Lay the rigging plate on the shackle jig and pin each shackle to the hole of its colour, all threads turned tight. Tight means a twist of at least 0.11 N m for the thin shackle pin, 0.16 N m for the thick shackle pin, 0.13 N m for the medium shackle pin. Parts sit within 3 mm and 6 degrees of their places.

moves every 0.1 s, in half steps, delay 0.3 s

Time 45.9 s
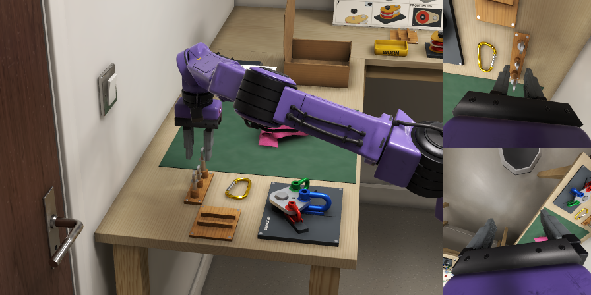C527 R629626613500600500412500453094e711584616 L487690616500600500402500518032e519621540

L500518500
L500538500
L498552501
L498548501
L500532500
hold
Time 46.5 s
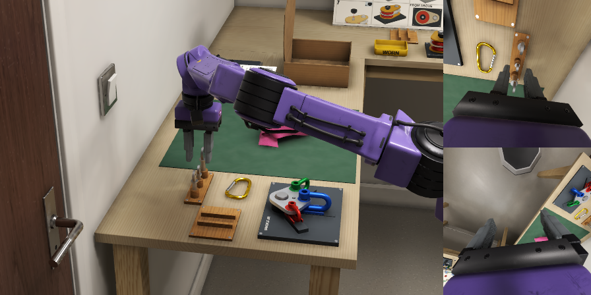C527 R629626613500600500412500453094e711584616 L488693616500600500402500518032e519622540

hold
hold
L500498500500500500468
hold
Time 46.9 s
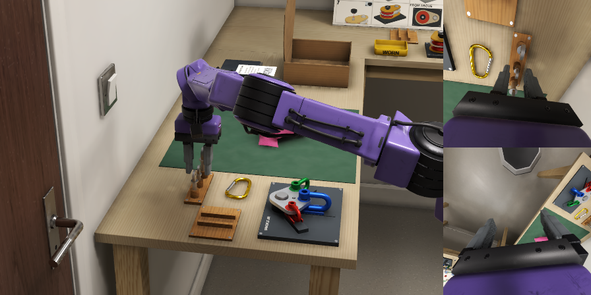C527 R628626613500600500412500453094e711584616 L487699616500600500402500519032e519625541

hold
hold
hold
hold
